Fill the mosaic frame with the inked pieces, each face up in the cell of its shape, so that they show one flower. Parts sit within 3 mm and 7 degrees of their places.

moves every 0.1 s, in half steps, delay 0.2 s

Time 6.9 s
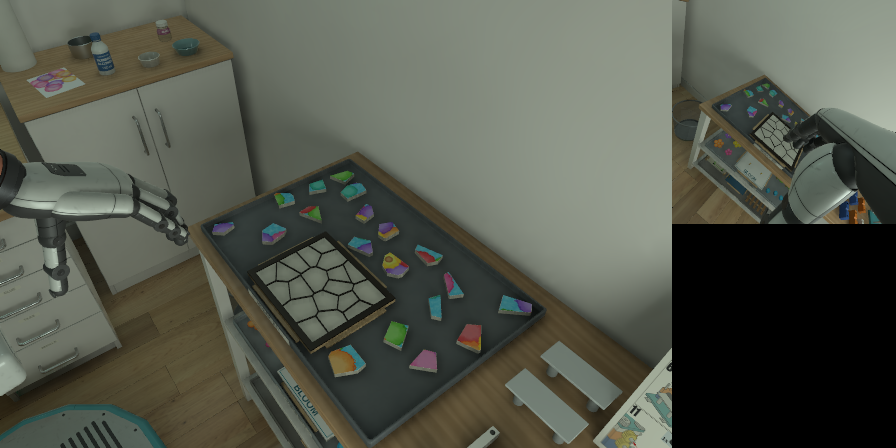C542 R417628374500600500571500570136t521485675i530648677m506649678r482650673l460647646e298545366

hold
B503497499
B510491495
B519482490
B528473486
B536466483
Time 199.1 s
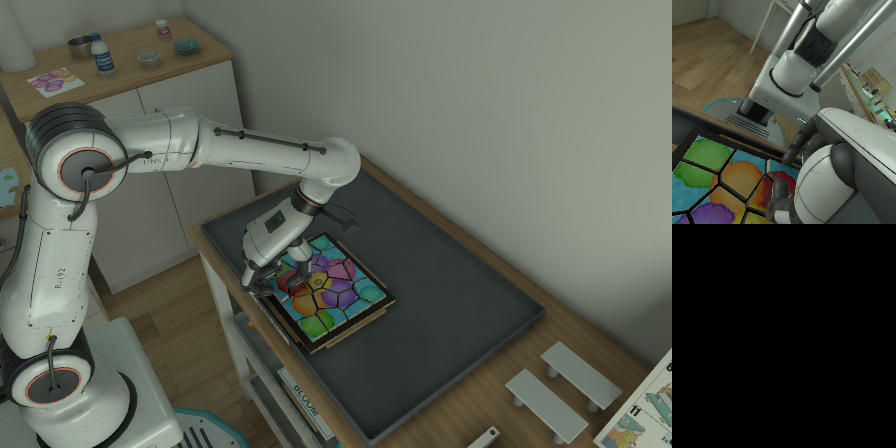C542 R465697413499600499408499460013t525542655i525589657m509564589r485561579l469559572e417588380

R498502500t500502499i500498499
R499502498t500499500i500501500
Rt500498500i500502500
Rt500497500i500503500
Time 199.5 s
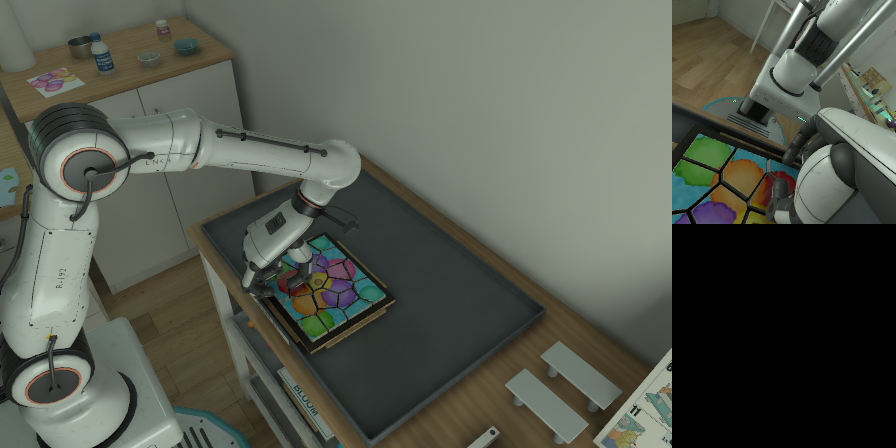C542 R465697413499600499408499460013t525542655i525589657m509564589r485561579l469559572e417588380

hold
hold
hold
R500492500t500499501
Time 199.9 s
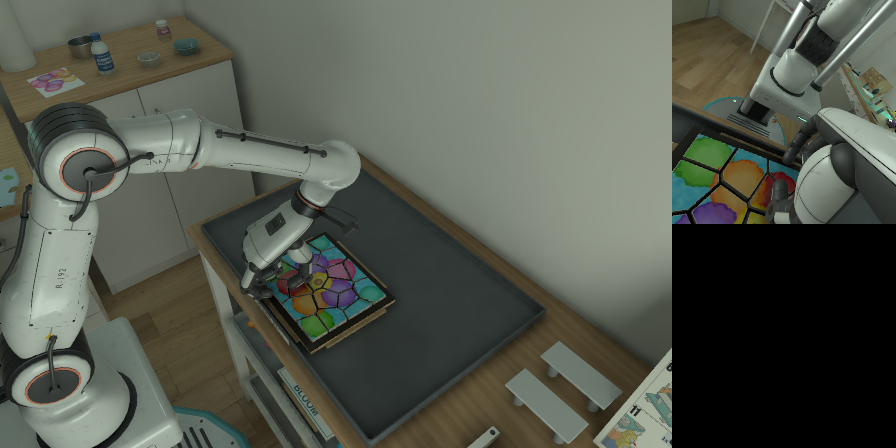C542 R465698413500600499408499460017t524540654i525592657m509564589r485561579l469559572e417588380

R498484500t500496501i500502500r501500500l499500500
R498472500t499492501i499508500m500498507r501500504l499499502
R499462498t496489508i497513506m500499508r501497508l501497507
R499452498t495489515i497516516m500500508r500498505l501498505
R500448498500498498500t499490517i498511516m499500508r499498507l502498507
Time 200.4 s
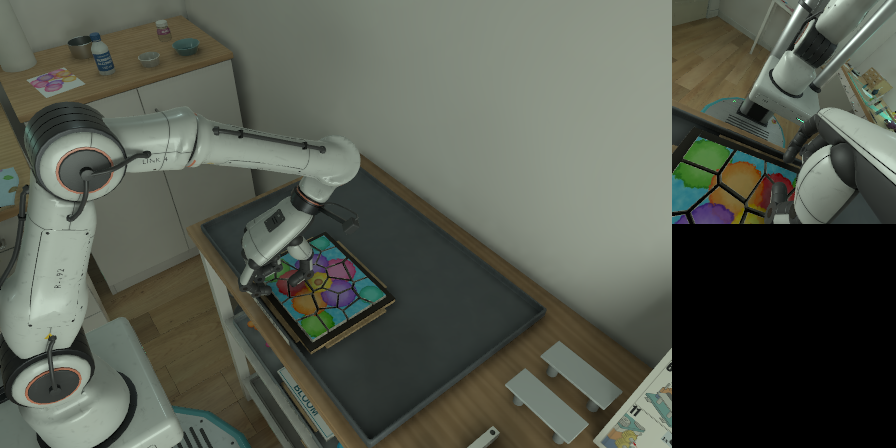C542 R465692413500600500408499460029t523531658i523600659m509563595r486560584l468557575e415587379

R500446502500496500500t501491510m499499507r499498507l501499506
R499446506500492500500t501498503m500499506r500498505l501499506
R502450511498480500500t500499500r500500503
R503458515498470500500t500501500r500500501
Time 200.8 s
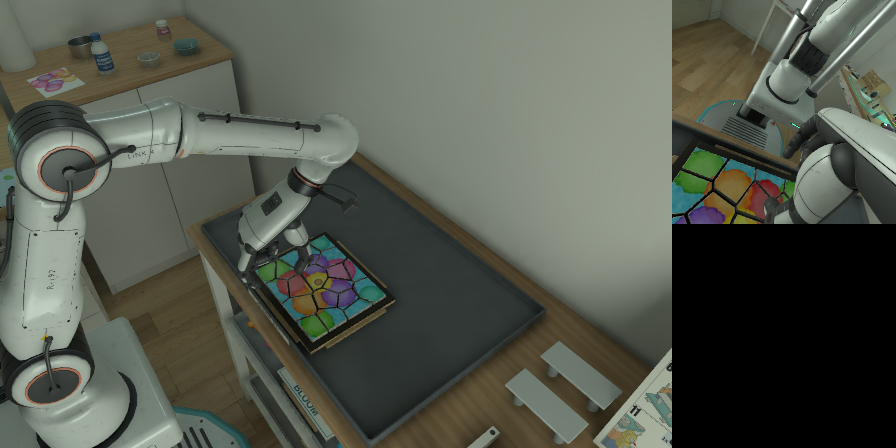C542 R466682414500600500409500458046t522519674i521611675m508562603r486557592l469555583e412585377

R504466519498464501500t500502499r500500501
R503476521498460501500t500503499
R503488523500458500500
R501496521500458500500
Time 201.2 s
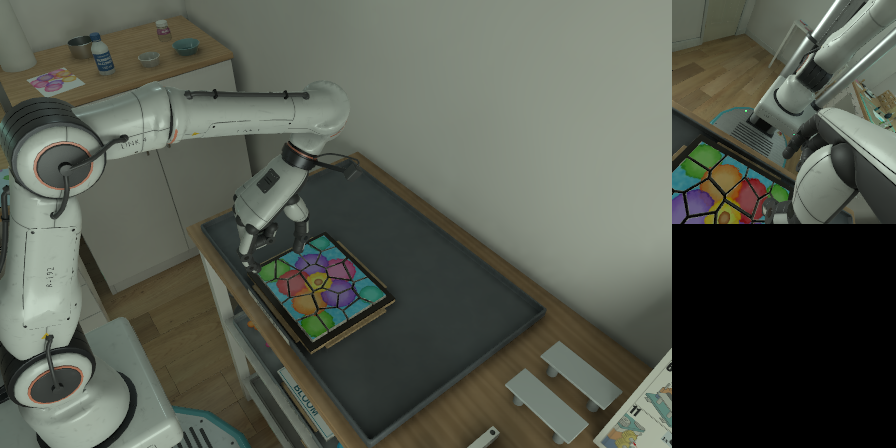C542 R466673417500600500421500438043t522522674i521611675m509562605r486557593l470555585e410586380

R502500519498460500500
R503500521498460500500t498500500
R503498523500460498500t499500500
R503498521500460498500
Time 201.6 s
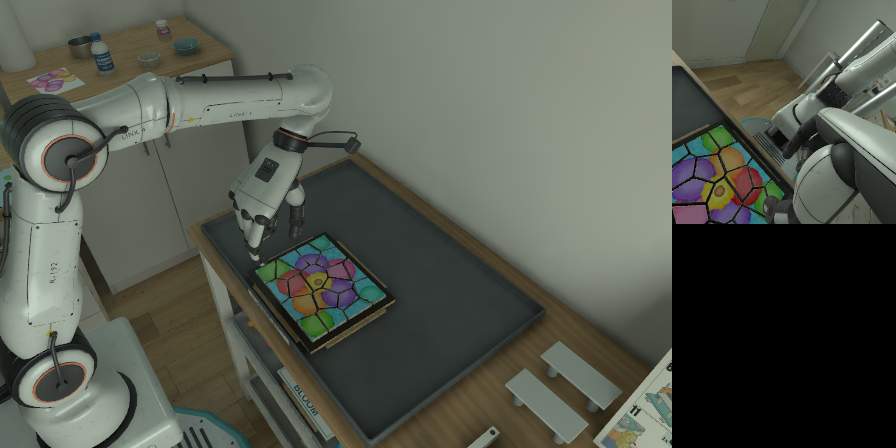C542 R467672422499600499444499417042t521523673i521611675m509562605r486557594l470555585e409586383

R502498517500464500500
R503498515500470500500
R500498508500482498500
R500498502500492498500
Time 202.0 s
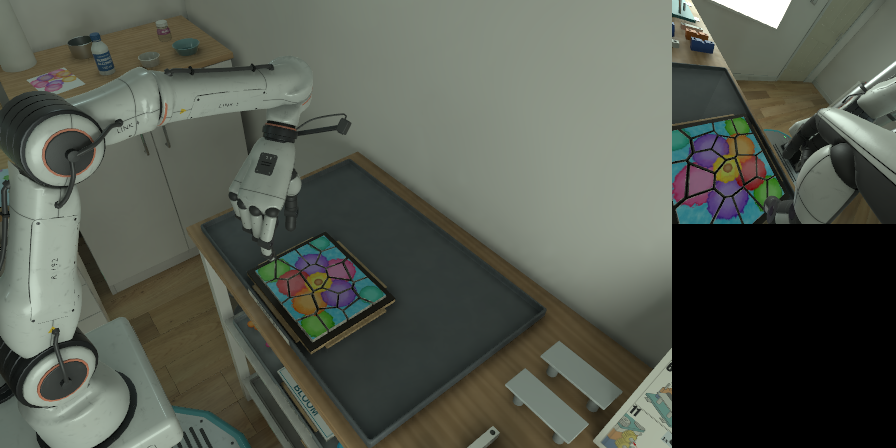C542 R468672428499600499472499404042t520523673i521611675m509562605r486557594l470555585e406586385

hold
hold
hold
hold
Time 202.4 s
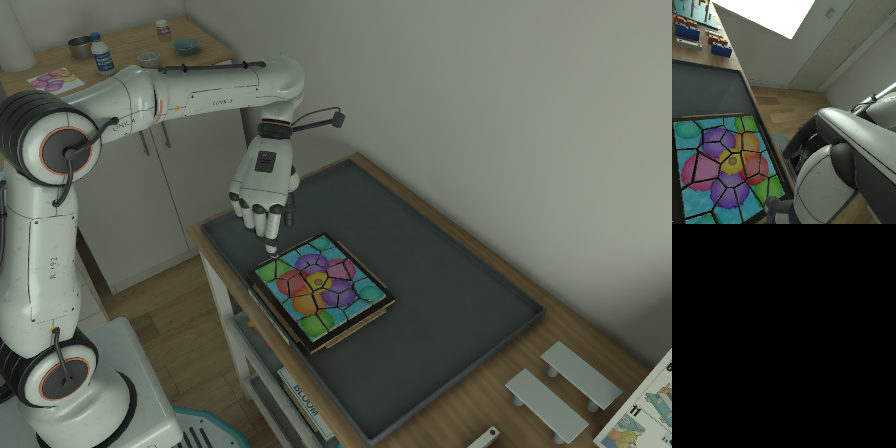C542 R468672428500600499476499403042t520523673i521611675m509562605r486557594l470555585e406586384

hold
hold
hold
hold
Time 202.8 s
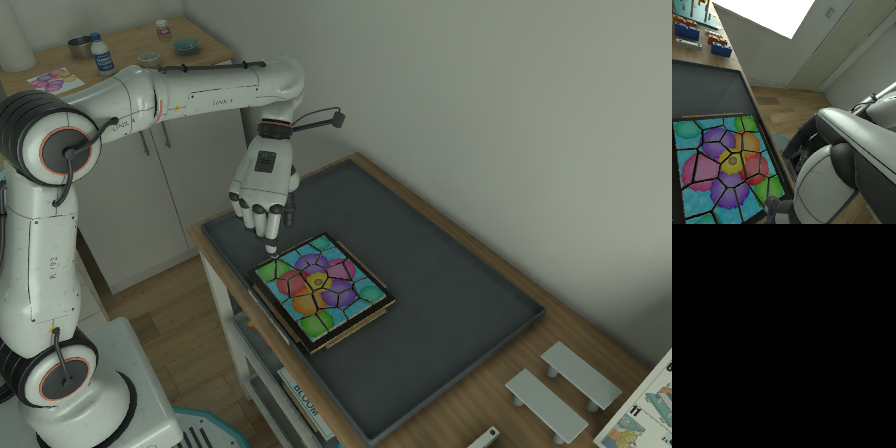C542 R468672428500600499476499403042t520523673i521611675m509562605r486557594l470555585e406586384

hold
hold
